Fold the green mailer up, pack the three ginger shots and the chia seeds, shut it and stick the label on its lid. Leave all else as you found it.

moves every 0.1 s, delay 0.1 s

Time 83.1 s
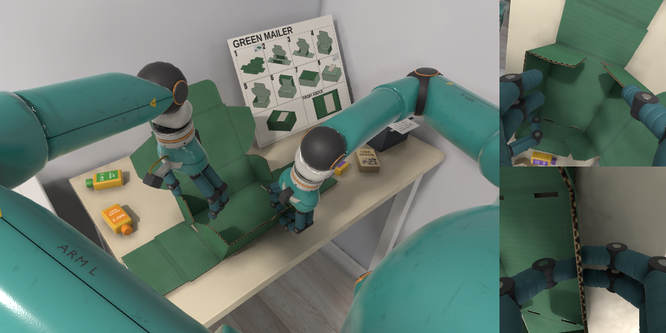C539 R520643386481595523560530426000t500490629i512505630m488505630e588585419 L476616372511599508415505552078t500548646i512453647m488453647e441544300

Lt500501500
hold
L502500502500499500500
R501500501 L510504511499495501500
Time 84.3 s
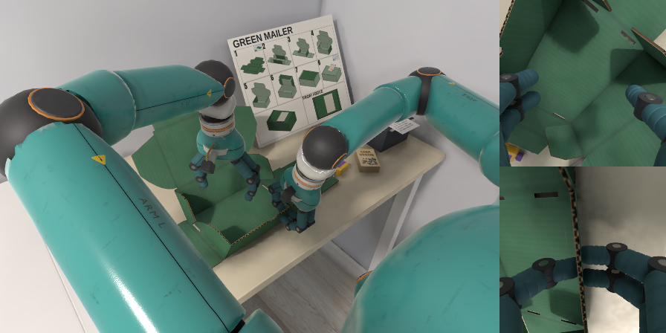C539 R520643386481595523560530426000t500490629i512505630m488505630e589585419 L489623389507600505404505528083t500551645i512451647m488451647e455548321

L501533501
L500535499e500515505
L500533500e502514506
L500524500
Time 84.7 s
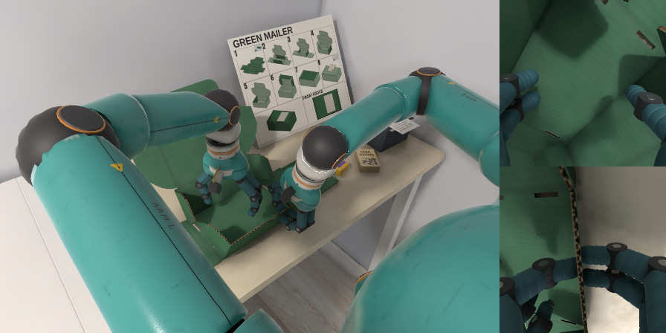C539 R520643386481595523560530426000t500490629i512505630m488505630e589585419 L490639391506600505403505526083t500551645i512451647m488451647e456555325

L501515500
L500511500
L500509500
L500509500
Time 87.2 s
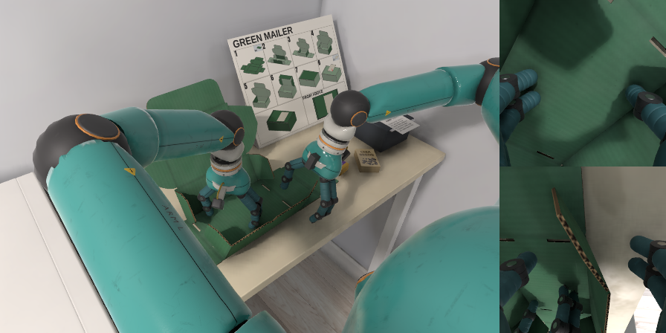C539 R531642399470595494561514422089t500446645i512552647m488553647e621579418 L490647391503600507403502525083t500551646i512450647m488451647e457558327

R503500511491499504500 Li500501500
R503499512492498504500
R504501512491498503500
R504502513491499503500
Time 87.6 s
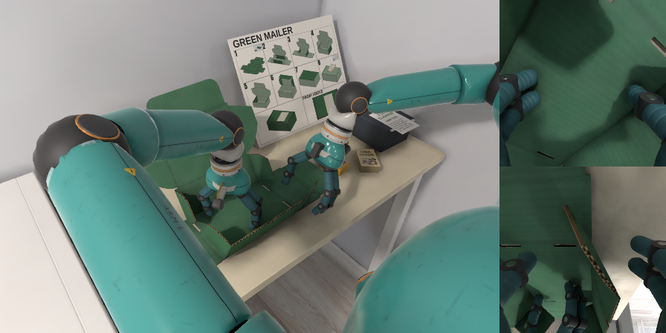C539 R532641404465591479563507423090t500446645i512553647m488553647e627579416 L491647391504600506403502525083t500551645i512450647m488451647e457558327

R504503515493499503500
R505504516495499502500 Li500500499
R506507519497499501500 Li500499500
R505508521 Li500499500
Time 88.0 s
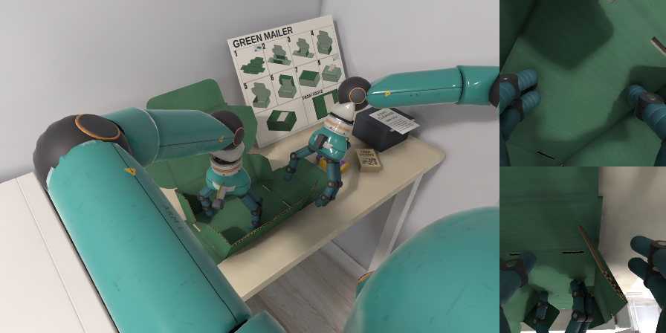C539 R535642409462587469564501423090t500446645i512553647m488553647e629580415 L491647391504600506403502525083t500551645i512450646m488451647e457558327

R496506518
R487503515
R482502512 Li500501500
R481502511500501500500
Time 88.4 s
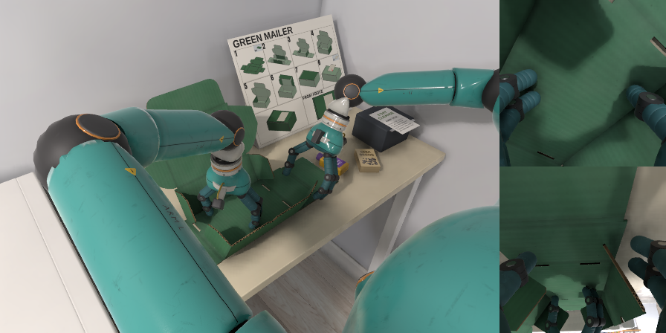C539 R533644417462587468565500424090t500446645i512553647m488553647e626583416 L491647391504600506403502525084t500551645i512450646m488451647e457558327

R481501508500506500500
R481501505500511499500
R481501498502512496500
R481502492504510494500m500499500
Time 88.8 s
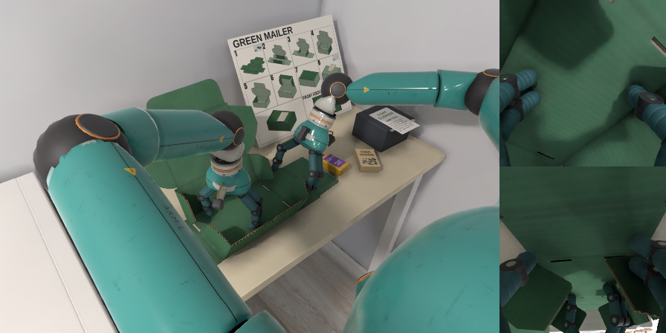C539 R525644420460587471558500419090t500446645i512553647m488554646e620585418 L491647391504600506403502525083t500551645i512450646m488451647e457558327

R483503488505506492500e479494505 Lt500503501
R485503486505502491500
R487502485505500491500
R490503483505498491500
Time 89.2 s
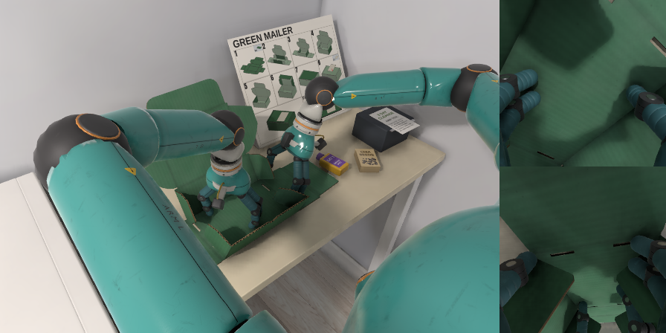C539 R518645415467592481550500413089t500446645i512553647m488552646e611583420 L491647391504600506403502525083t500551645i512450646m488451647e457558327

R493502481504496492500 Lt500504501
R495502481503494494500
R497502488502495496500
R499501498500498499500m500501500
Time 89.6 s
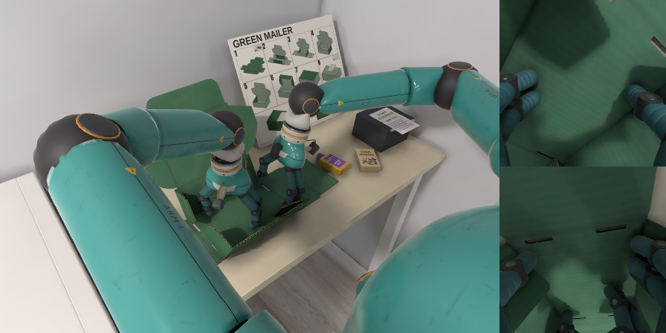C539 R516646407478597486554500416089t500446645i512552647m488552647e602582420 L490647391503600507403502525083t500551646i512450646m488451647e457558327

R503500513497503504500i500503500
R507500526494507509500i500504500
R512499530493506512500t500499500i500502500m500501500
R516497526493501512500 Lt500504500
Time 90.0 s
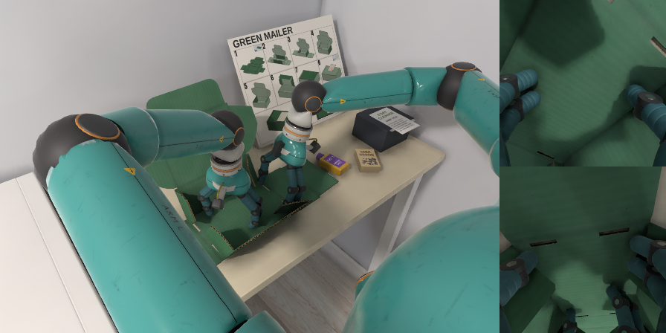C539 R517645411473595484552500414089t500447645i512553647m488552647e607583420 L490647391503600507403502525083t500551646i512450646m488451647e457558327

R516494518496495508500i500499500
R514491509499490503500 Lt500504500
R511490503499489500500
R509490501498490501500
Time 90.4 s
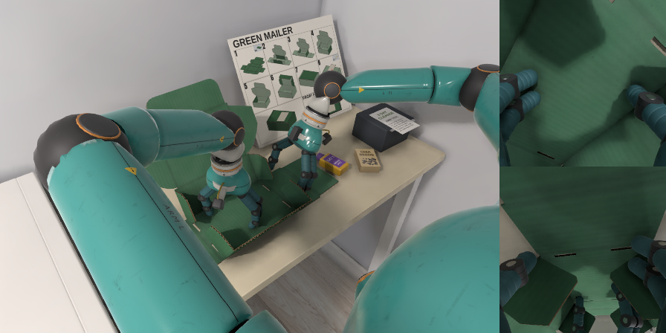C539 R524642419463590476556501417090t500446645i512553647m488553647e617582419 L491647391503600507403502525083t500551646i512450646m488451647e457558327

R509494503495493506500
R510499506491497511500
R510501508489500514500
R508501508489500513500
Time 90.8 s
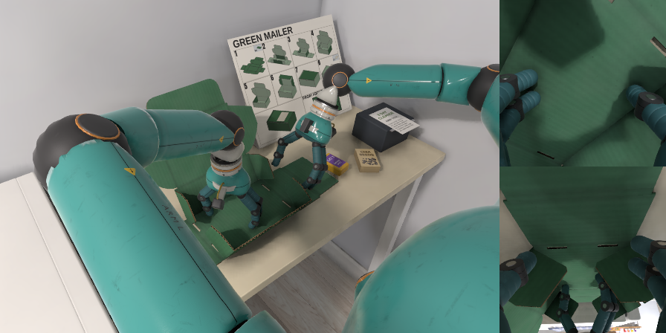C539 R528639419459584465565500424090t500446645i512553647m488553647e622583417 L491647391504600507403502525083t500551645i512450646m488451647e457558327

R504501506493500508500
hold
hold
hold
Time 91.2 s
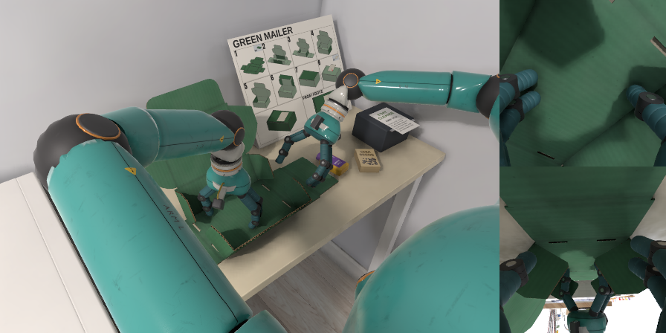C539 R530639421449574457565500424090t500446645i512553647m488553647e627586416 L491647391504600507403502525084t500551645i512450646m488451647e457558327

hold
hold
R499502501
hold
R499502502
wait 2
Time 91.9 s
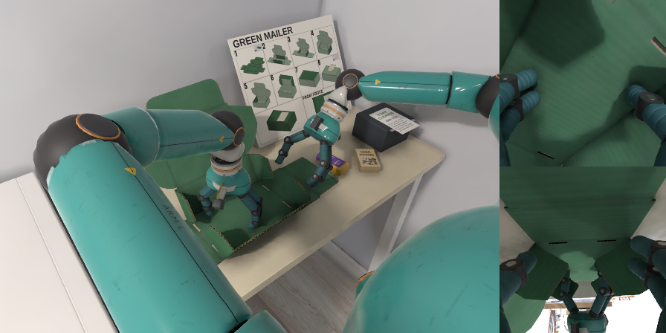C539 R530639421449574457565500424090t500446645i512553647m488553647e626586416 L491647391504600507403502525083t500551645i512450646m488451647e457558327

Rt500497500i500503500m500503500
Rt500484498i500516498m500516498
Rt500470492i500531493m500530493
Rt500460483i500542484m500542484
Rt500467482
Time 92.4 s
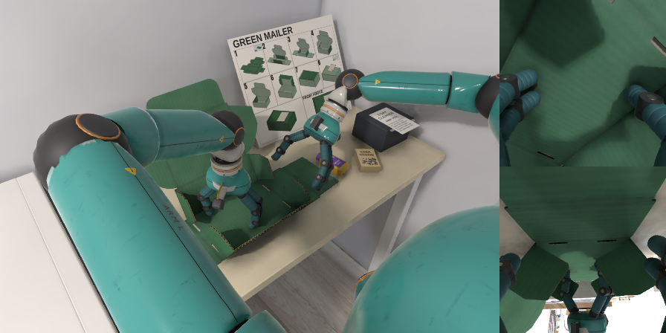C539 R530639421449574457565500424126t500424641i512575643m488574643e626586416 L491647391504600507403502525083t500551645i512450646m488451647e457558327

Ri500520488m500521488
Rt500493494
Rt500494494i500504497
hold
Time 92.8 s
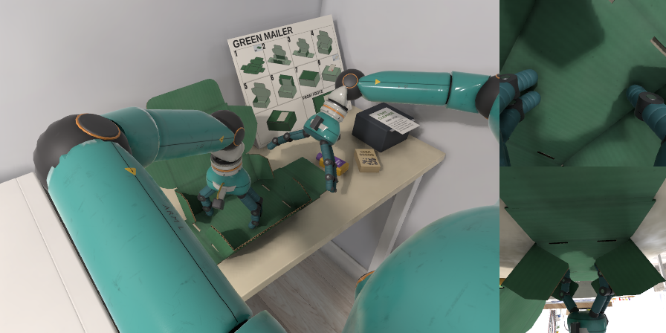C539 R530639421449574457565500424126t500400628i512601629m488602629e626586416 L491647391504600507403502525083t500551645i512450646m488451647e457558327

R496504498498500502500
R490511493496498505500
R485516490495497506500
R483516489494496507500
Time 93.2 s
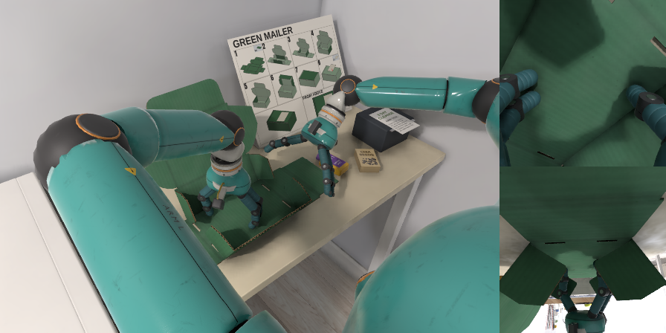C539 R527642419447570453566500425126t500398626i512602629m488603629e626588416 L491647391504600507403502525084t500551645i512450646m488451647e457558327

R486513490495497506500
R490509493 Lt500503500
R492506496
R493505496e495500502 Lt500503501
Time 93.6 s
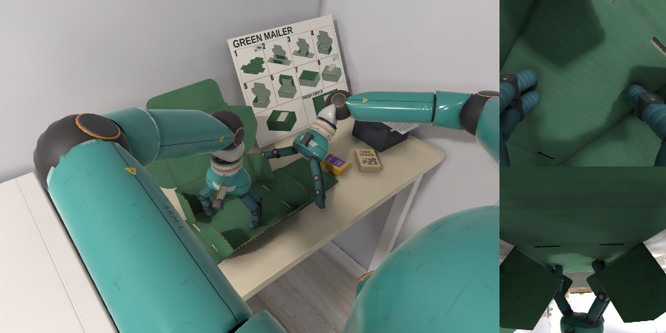C539 R523646415444564448568500427126t500398626i512602629m488603629e622596416 L491647391503600506403502525083t500551645i512450646m488451647e457558327

R493505496e496499502 Lt500503501
R493504496
R492503495
R492503495
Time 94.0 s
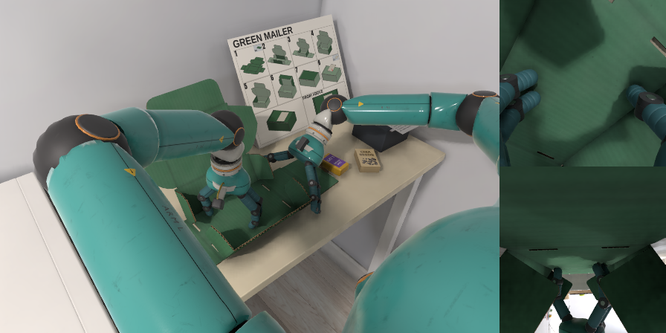C539 R520648412444564448568500427126t500398626i512602629m488603629e620596416 L491647391503600506403502525083t500551645i512450646m488451647e457558327

R494502497
R497501499
hold
hold
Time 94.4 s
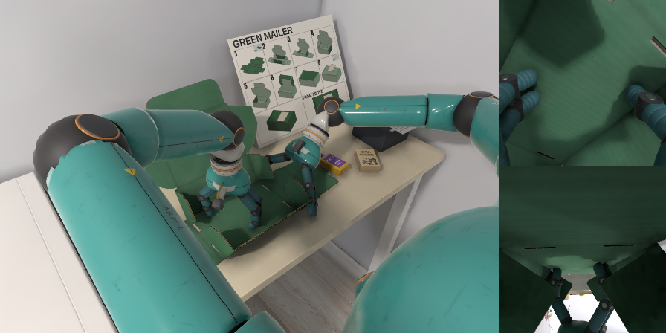C539 R518648411444564448568500427126t500398625i512602629m488603629e619596416 L490647391503600507403502525083t500551645i512450646m488451647e457558327

Ri500495503m500495503
R500499502i500487508m500486508
R500498502
R500498502i500488507m500502498
R500499502i500490507
R500498502i500488508
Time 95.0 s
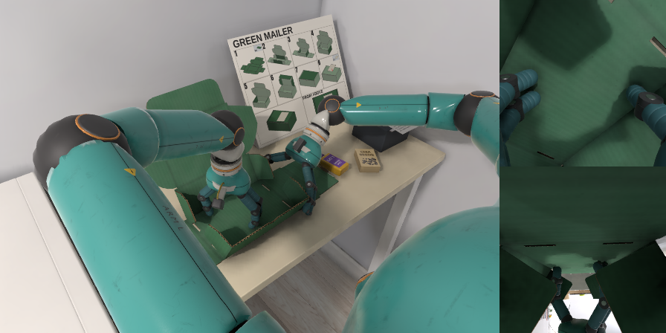C539 R518648411444564448568500427126t500398625i512589637m488592635e619596416 L490647391503600507403502525083t500551645i512450646m488451647e457558327

R500498502500499500500i500489507m500503498
R500499502t500507505i500496501m500493504
R499499503t500515510i500492502m500486508
R499498503t500521513i500486503m500481510
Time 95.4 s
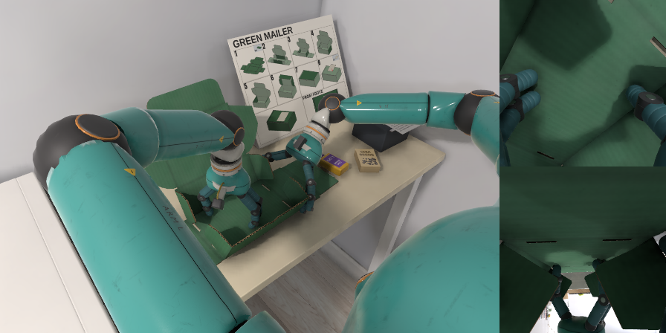C539 R518647411444564447569500428126t500399626i512577644m488596632e619596417 L490647391503600507403502525083t500551645i512450646m488451647e457558327

R500498502t500518510m500485508
Rt500520511i500480507m500480509
R499499501t500517508i500480506m500482507
R500500502t500515507i500482505m500485506
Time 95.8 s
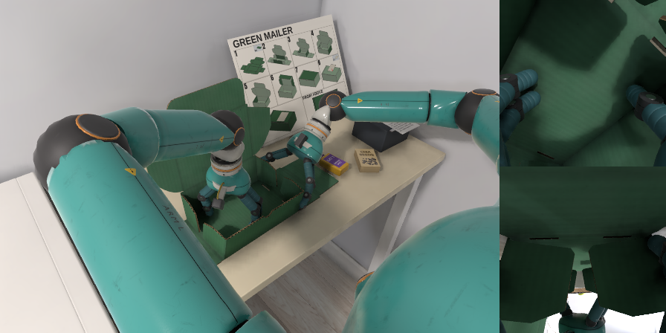C539 R519645412444564447569500428126t500418638i512567647m488580641e619595417 L491647391503600507403502525084t500552646i512450646m488451647e457558327

Rt500518507i500478502m500484506 L499510499
Rt500518507i500478502m500485506
R498501501t500519507i500476501m500484506
Rt500520507i500481500m500483506 Li500499500
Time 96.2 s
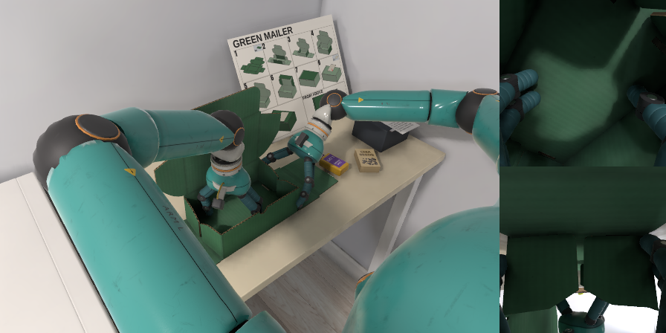C539 R519645413444564447569501428126t500422642i512560650m488573645e620595417 L491647391504600507403502525085t500553646i512450646m488451647e457558327

Rt500516506i500505500m500486505
Rt500513505i500509499m500483505 Lt500500501
Ri500514498m500481506 Li500499501
Ri500515496 Lt500499501
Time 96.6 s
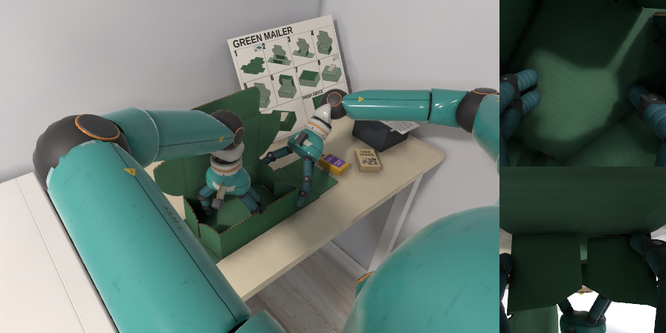C539 R519645413444564448569501427125t500424644i512557651m488575646e620594417 L490647391504600507403502526085t500553646i512450646m488451647e457558327

Ri500508499
Lt500498500
Li500499500
Lt500498500
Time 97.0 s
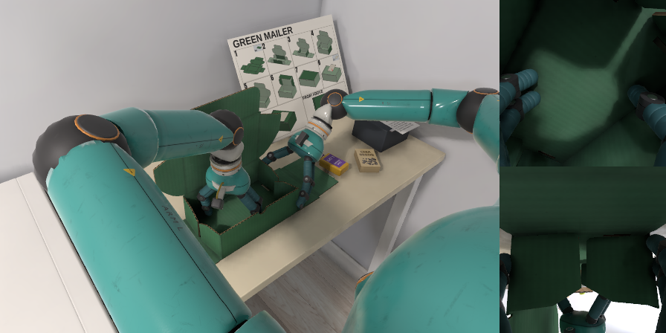C539 R519645413444564448568501427126t500424644i512568648m488575646e620594417 L490647391504600507403502526085t500553646i512450647m488451647e457558327

Lt500498501
Lt500497501
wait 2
L499507499t500497501
L499504499t500496501
L499500499
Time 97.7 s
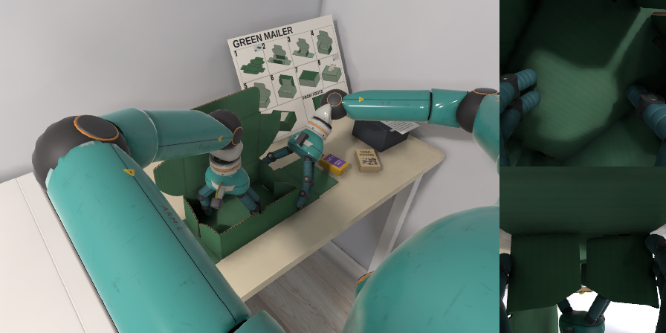C539 R519645413444564448569501427126t500424644i512567648m488575646e620595417 L490647391504600506403502526085t500552645i512449647m488451647e457558327

L499497500i500501500
L499495500
L499490500t500500499
L501475499t500502500
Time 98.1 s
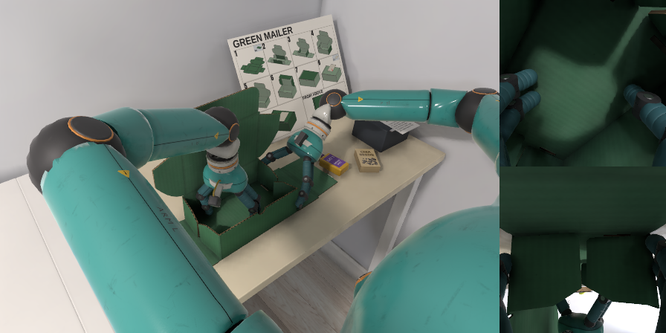C539 R519645413444564448569501427126t500424644i512567648m488575646e620595417 L490645391506600505404505526081t500549646i512450647m488451647e456558326

L502461496t500502500
L500457492t500502500
L495461488
L487469479501501498500
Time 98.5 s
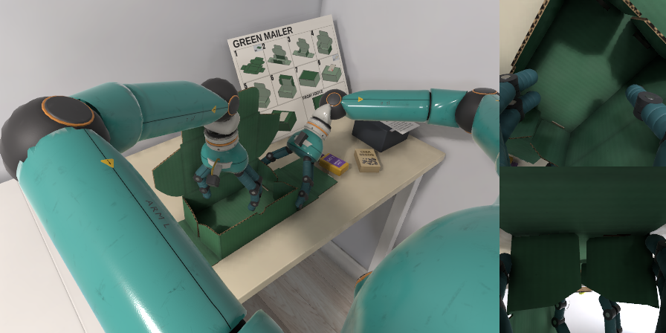C539 R519645413444564448569501427126t500424644i512567648m488575646e620595417 L490629388507600506404505526083t500551646i512450647m488451647e455550322

L479477472501500498500
L472486468501498497500
L469492467502496496500e475492458
L468499468501494496500e476497457
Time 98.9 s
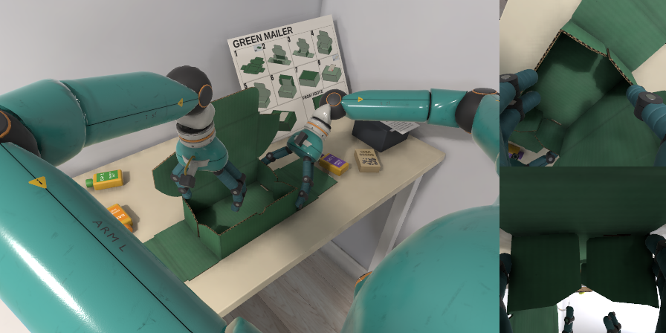C539 R519645413444564448569501427126t500424644i512567648m488575646e620595417 L481620376510599509403508525084t500551646i512450647m488451647e446544308

L470504468501492496500
L476512469499489497500
L482516471498486498500
L491512482498490499500
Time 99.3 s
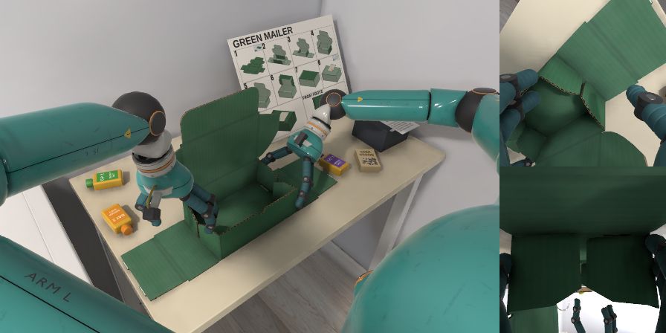C539 R519645413444564448569501427126t500424644i512567648m488575646e620594417 L470622363514598511402512513084t500551646i512450647m488451647e437544290

hold
L500501500
hold
L498501501500499500500t500495500i500504500m500504500
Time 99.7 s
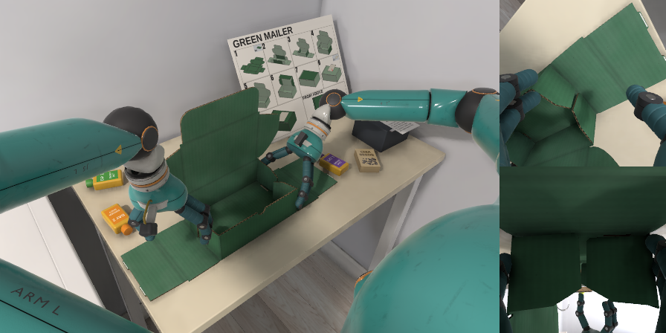C539 R519645413444564448569501427126t500424644i512567648m488575646e620594417 L468625358514598511401513504084t500551646i512450647m488451647e435545285

L493504500499493499500t500489493i500511493m500512491
L489507498498486498500t500488491i500511491m500512490
L487508498498483497500t500492492i500513485m500512486
L486509498498482498500t500495493i500505493m500504493
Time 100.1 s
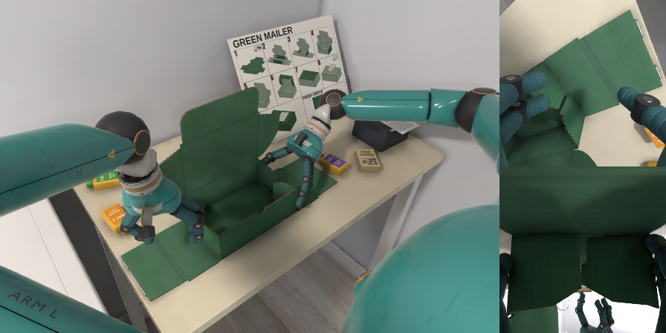C539 R519645413444564448569501427126t500424644i512567648m488575646e620594417 L466626358514598511401515494063t500541641i512460641m488462640e435546284

L486509498498482498500i500504494m500503495
L486509498498482497500i500502497e499501496
L485511498498482497500t500499498m500501498
L484512498498483497500t500498497
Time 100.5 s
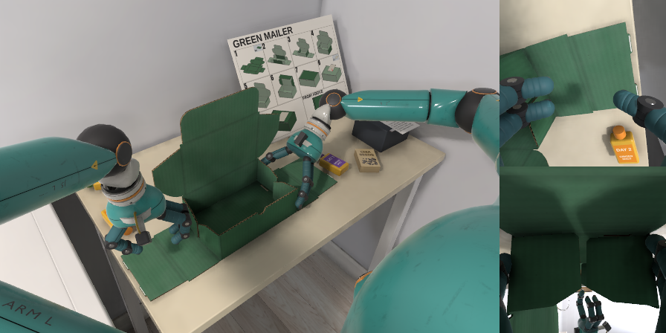C539 R519645413444564448569501427126t500424644i512567648m488575646e620594417 L459631357515598512409518464051t500536633i512468631m488468631e434547282

L484514498497483497500t500497498
L485516499497483497500t500497501i500502499m500503499
L488524500498487498500t500500501i500499500m500501500
L492530500499492499500t500500498i500499500m500499500
